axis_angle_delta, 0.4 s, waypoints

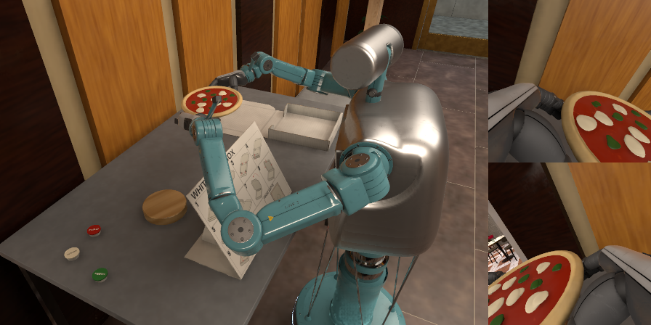R 580 -106 318, 0 90 -44, 100 -3 -5, 96, tips 15 -12 123, 21 96 126, 4 106 126. L 581 35 318, -1 -90 -43, -100 -1 4, 96, tips 17 7 123, 21 -105 124, 4 -106 125. Base. Camera 123 948 885, 27 -76 -59, -95 -32 -2

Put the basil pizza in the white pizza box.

right position: 0.0 0.0 0.1; rotation: -0.86 -0.37 0.34 0.3; thumb: 0.0 0.0 0.0; index: 0.0 0.1 0.0; middle: 0.0 0.0 0.0
left position: 0.0 0.0 0.1; rotation: 0.40 0.79 0.47 0.1; thumb: 0.2 0.0 0.0; index: 0.0 0.0 0.0; middle: 0.0 0.0 0.0
base: -0.6 -1.6 -0.2
